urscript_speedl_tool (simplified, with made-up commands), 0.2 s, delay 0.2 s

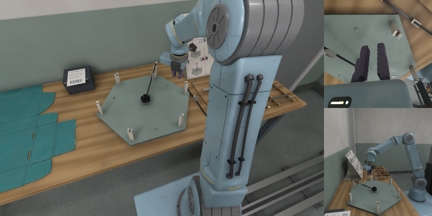R 72 412 552, 7 99 11, 87 -1 -48, 16. Base. Camera 1267, 0 75 66, 100 0 0

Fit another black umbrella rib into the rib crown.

speedl(in_tool([0.074, 0.228, 0.017, -0.04, -0.10, 0.61]), a=5)
rq_move(198)
set_base([0.000, 0.000, 0.00])
